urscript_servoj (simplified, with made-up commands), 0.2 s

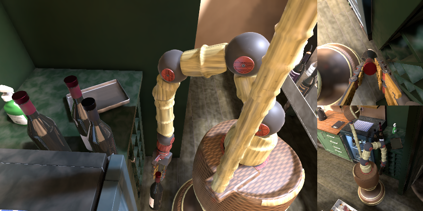R joints -34 28 77 77 100 17 -7, 267 256 477, -16 25 -96, 86 51 -1, 31. Torso joints 127. Camera -169 503 1545, 61 -35 -71, -51 -86 -1
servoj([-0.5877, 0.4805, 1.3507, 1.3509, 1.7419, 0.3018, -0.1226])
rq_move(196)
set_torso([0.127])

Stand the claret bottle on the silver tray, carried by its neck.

servoj([-0.5751, 0.4889, 1.3398, 1.3578, 1.7344, 0.3162, -0.1287])
rq_move(255)
set_torso([0.145])
